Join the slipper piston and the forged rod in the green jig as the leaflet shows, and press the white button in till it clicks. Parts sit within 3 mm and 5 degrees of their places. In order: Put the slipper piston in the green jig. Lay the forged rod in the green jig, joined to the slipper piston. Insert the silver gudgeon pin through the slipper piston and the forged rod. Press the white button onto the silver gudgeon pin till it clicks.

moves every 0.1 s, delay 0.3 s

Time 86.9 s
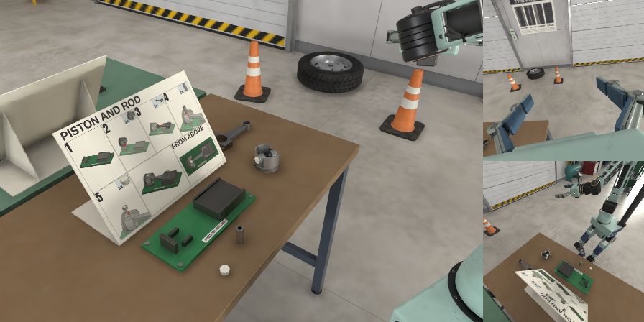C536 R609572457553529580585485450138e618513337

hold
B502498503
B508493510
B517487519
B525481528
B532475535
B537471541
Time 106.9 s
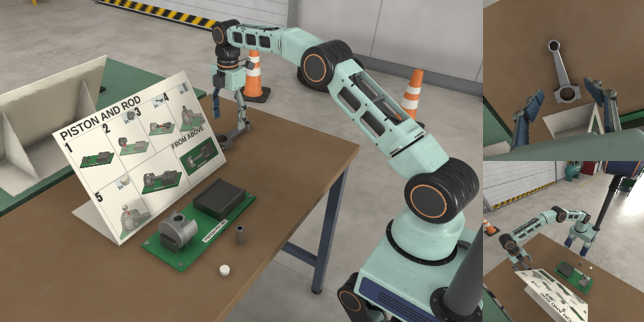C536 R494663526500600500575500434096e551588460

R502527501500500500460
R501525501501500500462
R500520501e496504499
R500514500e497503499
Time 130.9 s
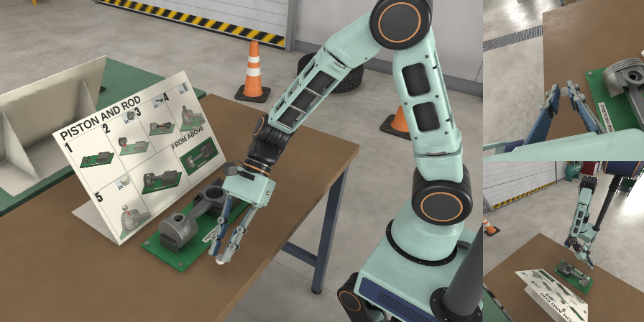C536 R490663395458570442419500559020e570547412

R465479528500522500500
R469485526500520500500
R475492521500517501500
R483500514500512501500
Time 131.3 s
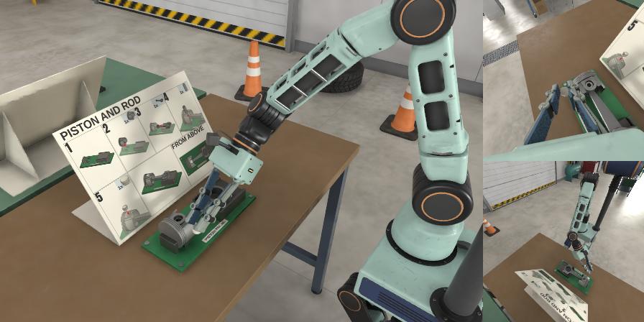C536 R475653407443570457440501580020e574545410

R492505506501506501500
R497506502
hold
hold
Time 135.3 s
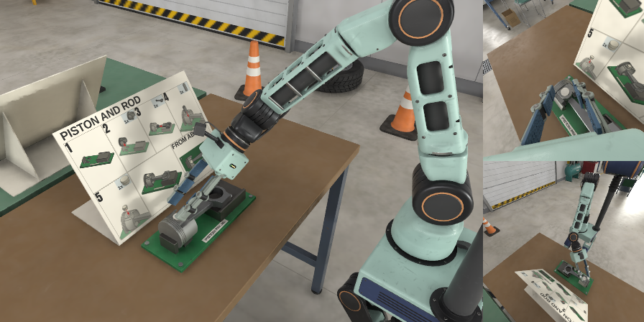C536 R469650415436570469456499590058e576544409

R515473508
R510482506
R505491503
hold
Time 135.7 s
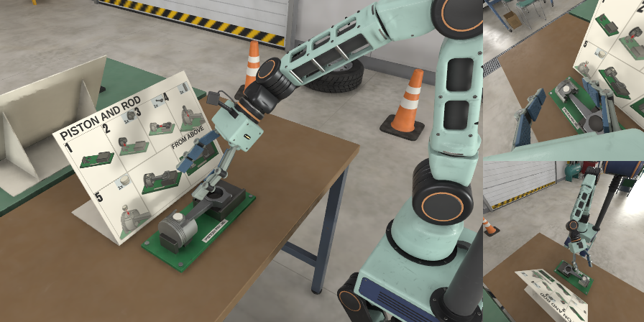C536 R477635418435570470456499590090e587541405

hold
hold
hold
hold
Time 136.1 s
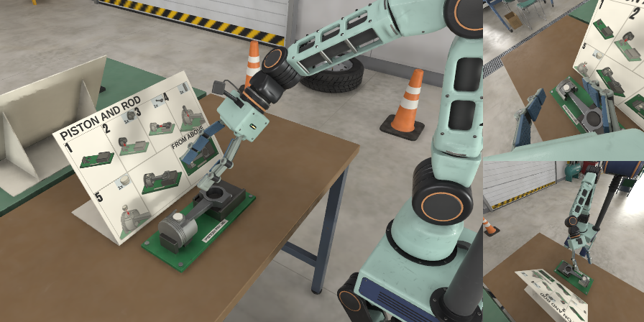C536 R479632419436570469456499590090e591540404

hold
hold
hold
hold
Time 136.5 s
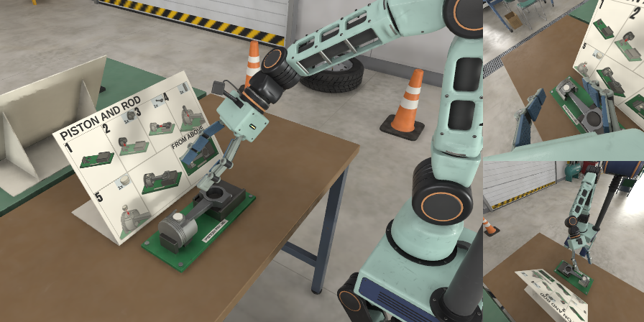C536 R479632419436570469456499590090e591540404

hold
hold
hold
hold
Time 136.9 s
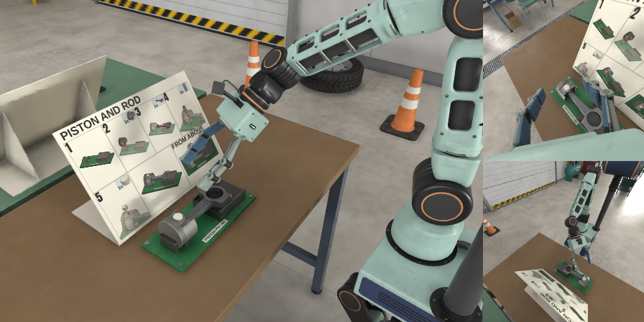C536 R479632419436570469456499590090e591540404

done
